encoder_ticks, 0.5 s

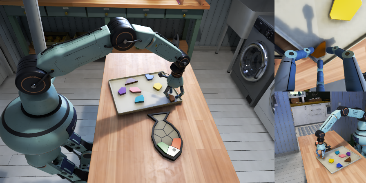R joints -18 58 62 -3 54 -12, 601 204 837, 0 0 -100, 85 53 0, 40, tips 0 -28 146, 24 14 146, -25 14 146. Torso joints 287. Base. Camera 356 -583 1604, 3 73 -69, 100 -2 3
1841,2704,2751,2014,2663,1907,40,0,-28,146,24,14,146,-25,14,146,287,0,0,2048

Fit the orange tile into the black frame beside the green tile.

1842,2719,2746,2014,2651,1907,43,0,-30,147,25,15,147,-25,15,146,287,0,0,2048
